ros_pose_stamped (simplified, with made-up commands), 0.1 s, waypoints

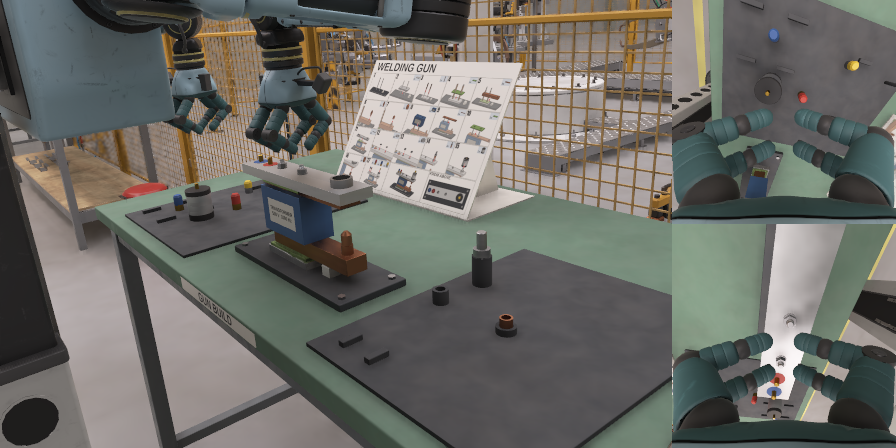R 335 22 173, 0 0 -100, -98 -19 0, 17, tips 19 -17 109, 19 16 109, -19 17 109, -19 -17 109. L 334 378 165, 0 0 -100, 97 25 0, 18, tips 19 17 109, 19 -17 109, -19 -16 109, -19 17 109. Base. Camera -129 -778 381, 52 79 -33, 81 -58 -9
right_pose: {position: {x: 0.3351, y: 0.0216, z: 0.1732}, orientation: {x: 0.771, y: -0.637, z: -0.001, w: 0.000}}
right_gripper: {position: 0.0175}
right_thumb: {thumb_x: 0.0186, thumb_y: -0.0173, thumb_z: 0.1091}
right_index: {index_x: 0.0186, index_y: 0.0164, index_z: 0.1086}
right_middle: {middle_x: -0.0186, middle_y: 0.0169, middle_z: 0.1090}
right_ring: {ring_x: -0.0186, ring_y: -0.0165, ring_z: 0.1089}
left_pose: {position: {x: 0.3343, y: 0.3779, z: 0.1645}, orientation: {x: 0.611, y: 0.792, z: 0.002, w: 0.000}}
left_gripper: {position: 0.0178}
left_thumb: {thumb_x: 0.0186, thumb_y: 0.0167, thumb_z: 0.1092}
left_index: {index_x: 0.0186, index_y: -0.0173, index_z: 0.1089}
left_middle: {middle_x: -0.0186, middle_y: -0.0164, middle_z: 0.1086}
left_ring: {ring_x: -0.0186, ring_y: 0.0169, ring_z: 0.1087}
base: {forward: 0.0000, left: 0.0000, turn_left: 0.000}

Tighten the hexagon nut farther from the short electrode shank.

right_pose: {position: {x: 0.3303, y: 0.0277, z: 0.1721}, orientation: {x: 0.909, y: -0.416, z: -0.001, w: 0.001}}
right_gripper: {position: 0.0187}
right_thumb: {thumb_x: 0.0187, thumb_y: -0.0176, thumb_z: 0.1094}
right_index: {index_x: 0.0186, index_y: 0.0162, index_z: 0.1088}
right_middle: {middle_x: -0.0186, middle_y: 0.0163, middle_z: 0.1089}
right_ring: {ring_x: -0.0186, ring_y: -0.0165, ring_z: 0.1090}
left_pose: {position: {x: 0.3345, y: 0.3781, z: 0.1653}, orientation: {x: 0.612, y: 0.791, z: 0.004, w: 0.001}}
left_gripper: {position: 0.0176}
left_thumb: {thumb_x: 0.0186, thumb_y: 0.0166, thumb_z: 0.1092}
left_index: {index_x: 0.0186, index_y: -0.0181, index_z: 0.1085}
left_middle: {middle_x: -0.0186, middle_y: -0.0159, middle_z: 0.1080}
left_ring: {ring_x: -0.0186, ring_y: 0.0164, ring_z: 0.1089}
base: {forward: 0.0000, left: -0.0001, turn_left: 0.000}
